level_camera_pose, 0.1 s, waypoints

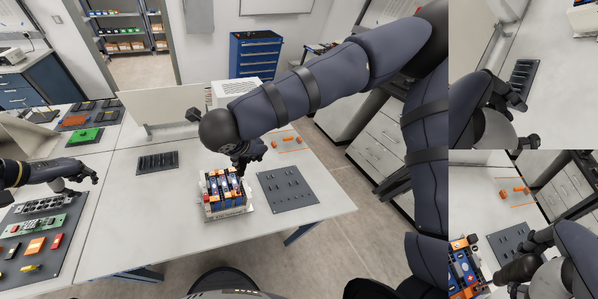R 53 370 288, -1 100 0, 68 0 73, 24, tips 15 26 124, 24 65 125, 6 66 125, -10 43 56, -22 42 51. L -417 432 239, 0 100 0, -53 0 -85, 19, tips 15 -23 125, 16 -70 125, 6 -43 74, -10 -40 66, -21 -39 59. Base. Camera 674, 0 74 67, 100 0 0
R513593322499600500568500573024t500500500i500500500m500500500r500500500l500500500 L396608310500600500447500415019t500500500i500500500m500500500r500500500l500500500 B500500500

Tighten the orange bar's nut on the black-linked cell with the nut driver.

R513593322500600499595500532010t502518495i499492498m500491497r500499500l501498501 L396608310500600500446500416019m500499500
